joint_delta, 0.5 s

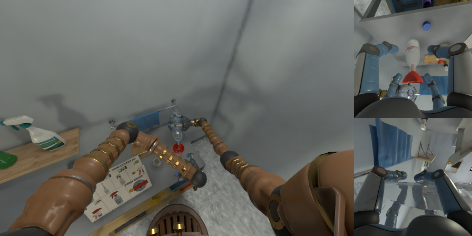R joints 27 33 -42 51 114 -81 -157, 748 -35 278, 6 100 0, -80 5 59, 32, tips 0 -34 175, 21 -4 173, -4 17 173, -29 1 173. L joints -4 66 -124 110 31 -98 97, 439 -110 177, 58 12 -81, -70 58 -42, 109, tips 0 64 178, 64 0 178, 0 -64 178, -64 0 179. Torso joints 574. Base. Camera 117 -13 1037, 67 -9 -74, -14 -99 0

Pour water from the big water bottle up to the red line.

R477515506443513493522485t500504499i490504496m503490496r506499498 L500500500500500500500501t500500500i500500500r500500500 B500500500
